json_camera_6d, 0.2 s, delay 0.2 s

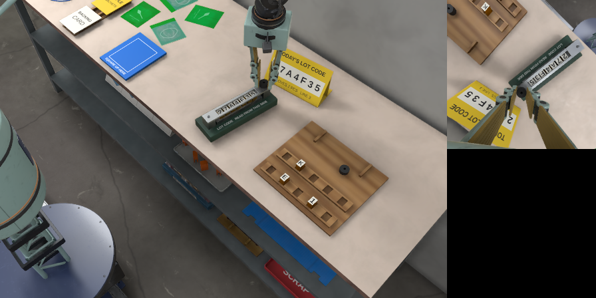R 124 -212 1442, 2 57 82, -98 -16 14, 27. Base. Camera 1986, -3 -57 -82
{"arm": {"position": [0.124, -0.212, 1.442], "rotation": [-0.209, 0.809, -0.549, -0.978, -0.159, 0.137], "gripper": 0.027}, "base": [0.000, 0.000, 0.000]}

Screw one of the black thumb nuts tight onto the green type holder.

{"arm": {"position": [0.124, -0.212, 1.442], "rotation": [-0.752, 0.554, -0.356, -0.658, -0.611, 0.440], "gripper": 0.019}, "base": [0.000, 0.000, 0.000]}
